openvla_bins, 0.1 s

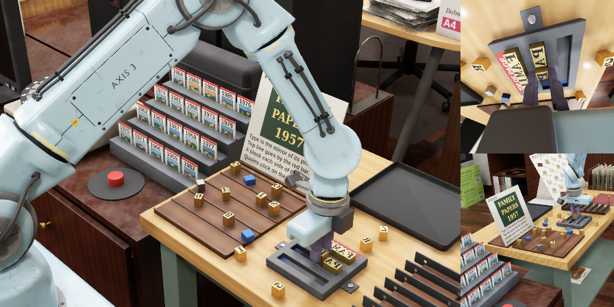R 158 159 1138, 1 85 53, -71 38 -59, 16. Base. Camera 769, -1 -85 -53

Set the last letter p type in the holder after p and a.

129 131 130 128 128 128 36 128 128 128
